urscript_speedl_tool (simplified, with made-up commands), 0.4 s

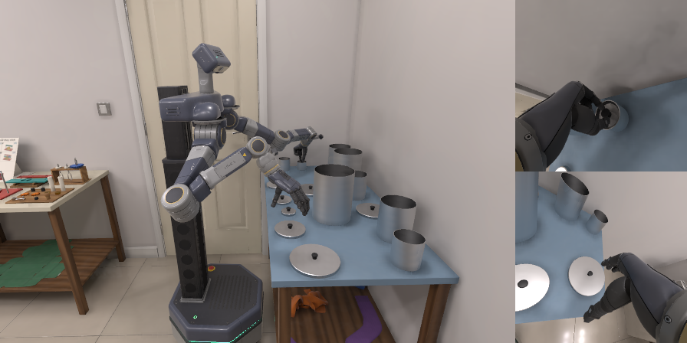R 100 434 859, 0 100 0, 92 0 -40, 96, tips 15 -12 123, 21 106 124, 4 106 125, -13 107 122, -28 104 102. L 288 548 1796, -1 100 2, 36 2 -93, 6, tips 15 -32 124, 16 -63 125, 7 -44 66, -10 -42 58, -22 -40 53. Base. Camera 1378, -1 33 94, 100 3 0

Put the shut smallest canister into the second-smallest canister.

right: speedl(in_tool([0.000, 0.000, 0.000, 0.00, 0.00, 0.00]), a=5)
right: rq_move(0)
right: set_thumb([0.000, 0.000, 0.000])
right: set_index([0.000, 0.000, 0.000])
right: set_middle([0.000, 0.000, 0.000])
right: set_ring([0.000, 0.000, 0.000])
right: set_little([0.000, 0.000, 0.000])
left: speedl(in_tool([-0.001, 0.000, 0.035, 0.00, 0.00, 0.00]), a=5)
left: rq_move(255)
left: set_thumb([0.000, 0.000, 0.000])
left: set_index([0.000, 0.000, 0.000])
left: set_middle([0.000, 0.000, 0.000])
left: set_ring([0.000, 0.000, 0.000])
left: set_little([0.000, 0.000, 0.000])
set_base([0.000, 0.000, 0.000])
